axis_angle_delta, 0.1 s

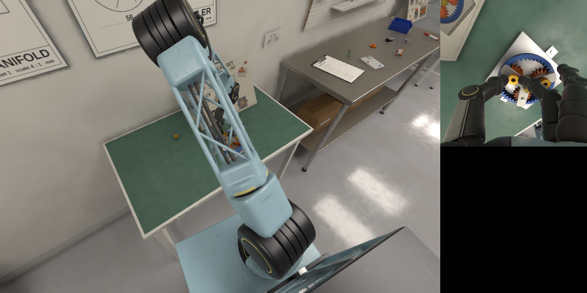R 634 -167 62, 0 0 -100, -71 -71 0, 18, tips 0 -22 175, 30 95 176, 0 19 178, -30 95 176. Camera 7 171 867, 55 -27 -79, -44 -90 0

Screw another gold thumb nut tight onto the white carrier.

position: 0.1 0.0 0.1; rotation: 0.06 -0.03 -1.00 3.7; gripper: 0.3; thumb: 0.0 3.0 -1.5; index: 0.0 0.0 0.0; middle: 0.0 -4.3 -2.6; ring: 0.0 0.0 0.0
